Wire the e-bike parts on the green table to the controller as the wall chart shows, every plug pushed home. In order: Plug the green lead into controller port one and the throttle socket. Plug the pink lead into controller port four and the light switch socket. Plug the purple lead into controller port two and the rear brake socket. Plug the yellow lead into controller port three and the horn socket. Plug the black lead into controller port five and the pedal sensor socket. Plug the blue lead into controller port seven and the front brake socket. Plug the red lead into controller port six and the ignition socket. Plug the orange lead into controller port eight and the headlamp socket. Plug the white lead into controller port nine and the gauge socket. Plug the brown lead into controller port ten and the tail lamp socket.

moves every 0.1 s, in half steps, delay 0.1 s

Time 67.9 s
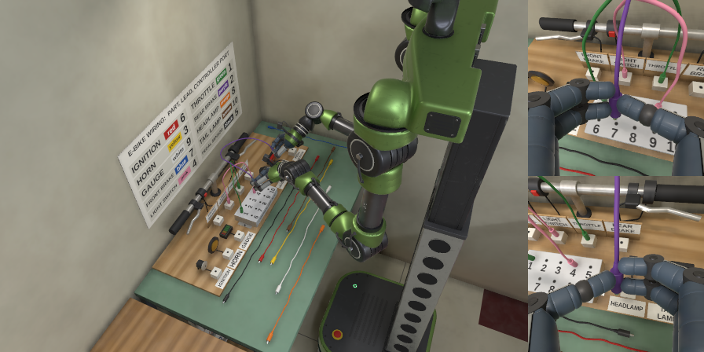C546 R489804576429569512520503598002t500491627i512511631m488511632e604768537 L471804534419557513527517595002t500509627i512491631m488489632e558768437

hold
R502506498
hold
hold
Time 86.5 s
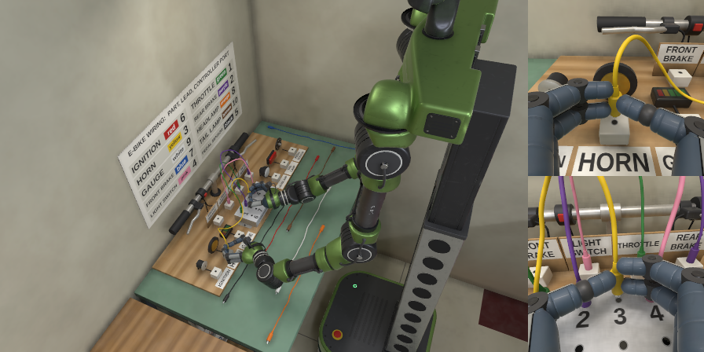C546 R463830545414516549548494587002t500491627i512509631m488512632e589767536 L444833482411517543544508589003t500509627i512489631m488489632e553768437

R502514504501502512500 L502508500500500502500
R504516504t500510494i500490494m500489493 L504512500
R504518502500500504500t500512492i500489493m500488492 L502516500
R504518502t500513491i500488492m500486491 L504518500
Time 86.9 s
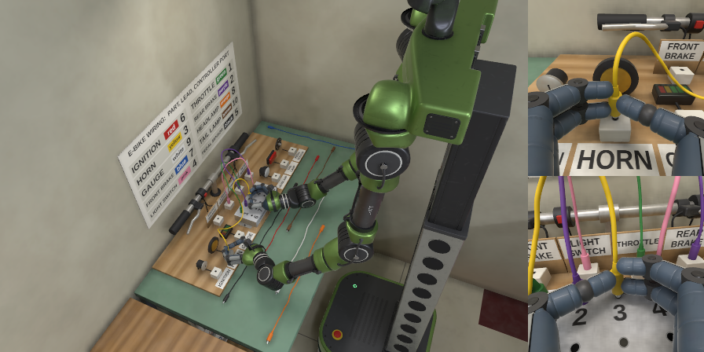C546 R463832545414511549549497587002t500491627i512509631m488511632e583766536 L444835482411516543544508589003t500509627i512489631m488489632e551768437

R506520500t500514491i500487492 L504518500
R508524500 L506522500t500489493i500511493m500512492
R510528499 L506524500t500488492i500512492m500514491
R510530499 L508528498t500487491i500514492m500515491
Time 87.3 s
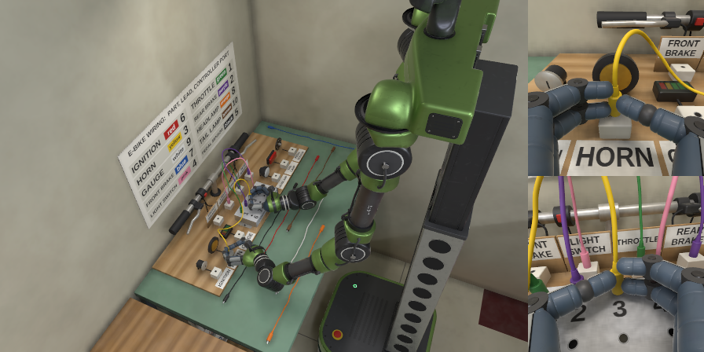C546 R463833545414509549549498587002t500491627i512509631m488512632e579765535 L444836482411515543544508589003t500509627i512489631m488489632e548768437

hold
R510522501 L510520497
R510520501
hold
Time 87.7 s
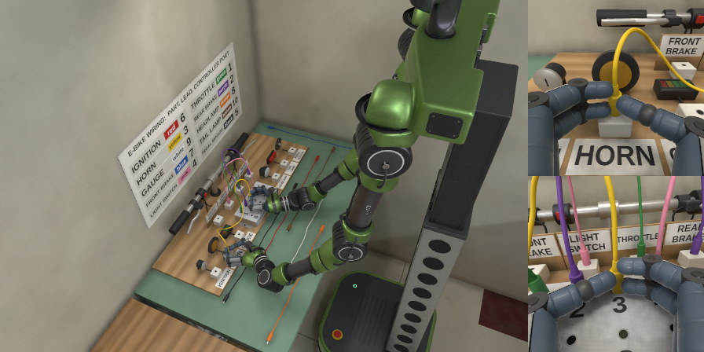C546 R463834545413508549549498587002t500491627i512509631m488512632e576764535 L443837482411514543544509589003t500509627i512489631m488489632e546768438

hold
R506510502t500512491i500488492m500486491 L506510500t500488492i500512492m500513491
R504500500t500505497i500495496m500493495 L504500500t500495497i500506496m500507495
R504498500t500496501i500502499m500500498 L504498500t500503502i500499499m500500498
R508496498t500493503i500505500m500503499 L508494498t500506503i500497500m500497499
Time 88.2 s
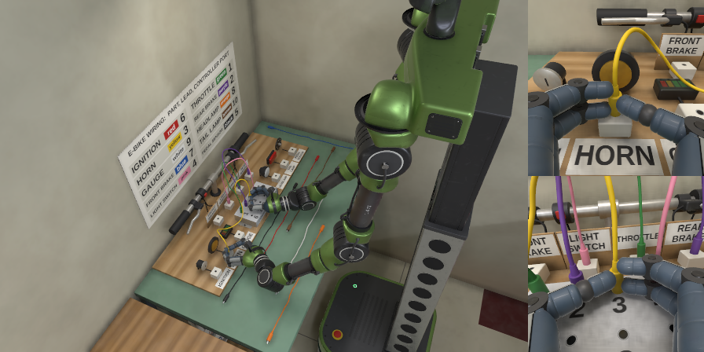C546 R463834545414510549549497587002t500491627i512510631m488512632e577764535 L443837482411515543544508589003t500509627i512489631m488489632e547768437

R519482491500502498500t500492503i500505500m500503499 L521474491500500498500t500507503i500496500m500497499
R529462484500504498500 L535446486498500494500t500506502
R535454482501510490500t500498500m500501500 L545422481493500488500t500503501i500499500
R531452484499514484500 L547412479489500481500t500501500
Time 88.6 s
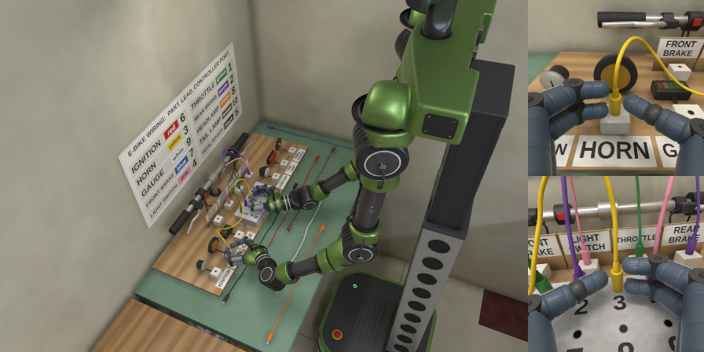C546 R466832543415511551551497586013t500484630i512514630m488515631e585767535 L446833481411518543545508589013t500516630i512485631m488486631e555769437

R525456486497514476500t500501500 L545414479487502477500t500499500
R519460487490508473500t500501500 L539426480482504475500
R519460485484498471500 L525448480477510479500
R521460487480490471500 L511470479471516486500
